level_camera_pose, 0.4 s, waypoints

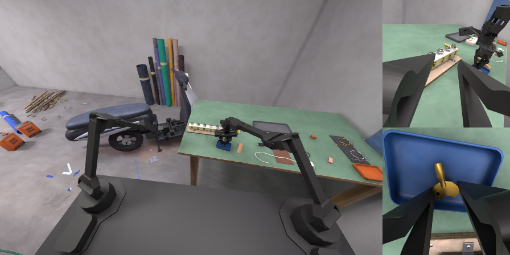R 233 694 616, -1 100 0, -100 -1 -2, 26. L -58 567 674, 94 6 34, 34 0 -94, 26. Camera 1514, 0 66 75, 100 0 0
R558674404499600500400499498026 L486642419594506534534500406026

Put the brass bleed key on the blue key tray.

R558674404499600500400499498016 L486642419594505534534500406026
